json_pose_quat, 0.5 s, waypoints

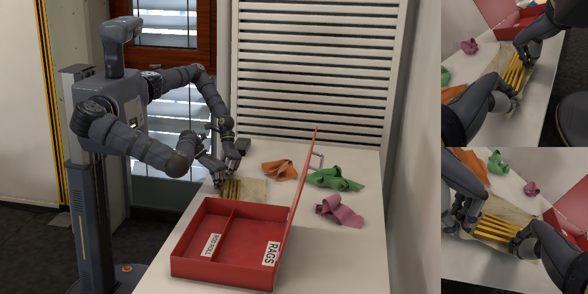R 408 132 829, 10 0 -100, 99 -6 10, 0, tips 15 41 125, 21 52 126, 4 51 126, -12 50 122, -28 52 110. L 388 249 822, -20 -28 -94, -77 63 -2, 0, tips 15 -41 125, 21 -52 126, 4 -50 125, -13 -47 121, -27 -49 109. Base. Camera 1031 -1624 1747, -31 87 -38, 94 33 0
{"right": {"position": [0.408, 0.132, 0.829], "rotation": [0.034, 0.726, 0.686, 0.035], "gripper": 0.000, "thumb": [0.015, 0.041, 0.125], "index": [0.021, 0.052, 0.126], "middle": [0.004, 0.051, 0.126], "ring": [-0.012, 0.050, 0.122], "little": [-0.028, 0.052, 0.110]}, "left": {"position": [0.388, 0.249, 0.822], "rotation": [0.152, 0.420, -0.891, 0.084], "gripper": 0.000, "thumb": [0.015, -0.041, 0.125], "index": [0.021, -0.052, 0.126], "middle": [0.004, -0.050, 0.125], "ring": [-0.013, -0.047, 0.121], "little": [-0.027, -0.049, 0.109]}, "base": [0.000, 0.000, 0.000]}

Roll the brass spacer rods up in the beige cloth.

{"right": {"position": [0.408, 0.132, 0.823], "rotation": [0.037, 0.726, 0.686, 0.037], "thumb": [0.016, 0.055, 0.121], "index": [0.020, 0.042, 0.123], "middle": [0.004, 0.047, 0.124], "ring": [-0.012, 0.048, 0.121], "little": [-0.028, 0.050, 0.109]}, "left": {"position": [0.387, 0.249, 0.824], "thumb": [0.016, -0.053, 0.121], "index": [0.020, -0.043, 0.123], "middle": [0.004, -0.046, 0.124], "ring": [-0.013, -0.048, 0.122], "little": [-0.027, -0.050, 0.109]}, "base": [0.000, 0.000, -0.001]}
